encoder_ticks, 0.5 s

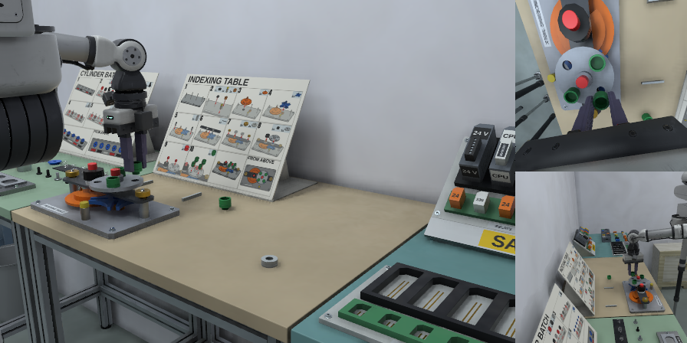R joints -92 108 94 112 74 80 64, 614 263 110, 0 -1 -100, 99 13 0, 26. Torso joints 596. Base. Camera -25 -594 368, 75 61 -26, 63 -78 -2
1005,3277,3113,3321,2890,2961,2780,26,596,0,0,2048

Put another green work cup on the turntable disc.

1005,3273,3122,3317,2899,2955,2772,17,596,0,0,2048
